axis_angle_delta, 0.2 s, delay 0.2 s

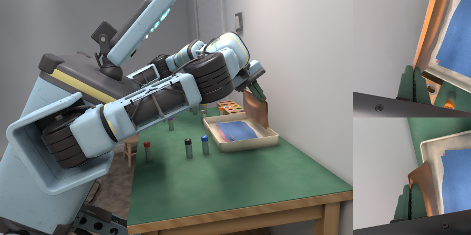R 647 52 963, 52 -1 -85, -85 2 -52, 2. L 654 258 963, 53 -1 -85, -85 2 -53, 2. Base. Camera 281 -805 1178, 7 96 -27, 99 -10 -11

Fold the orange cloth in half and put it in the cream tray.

right position: 0.1 0.0 -0.5; rotation: -0.05 -1.00 0.00 0.4; gripper: 0.0
left position: 0.1 0.1 -0.4; rotation: -0.34 -0.58 0.74 0.1; gripper: 0.5
base: 0.0 0.0 0.0
